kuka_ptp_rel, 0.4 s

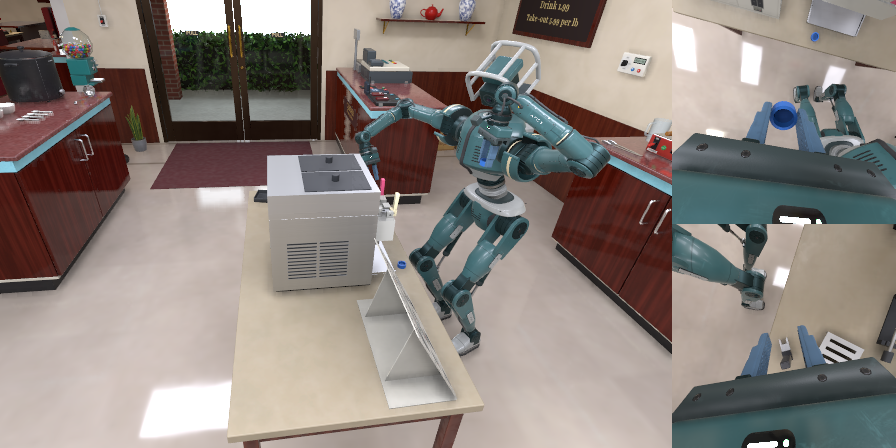R joints 97 84 -118 100 117 -70 -98, 353 -374 145, -11 46 -88, 97 25 1, 38. L joints 137 63 -95 107 122 -115 36, 341 298 496, 5 -2 -100, -26 -97 1, 34. Torso joints 362. Base. Camera 1251 1161 944, -36 -78 -52, -92 40 3

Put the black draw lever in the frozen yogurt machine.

R: PTP_REL {A1 -2.48, A2 0.12, A3 0.14, A4 -7.20, A5 1.22, A6 -2.42, A7 -8.66}
R: GRIP(38.7)
L: GRIP(0.4)
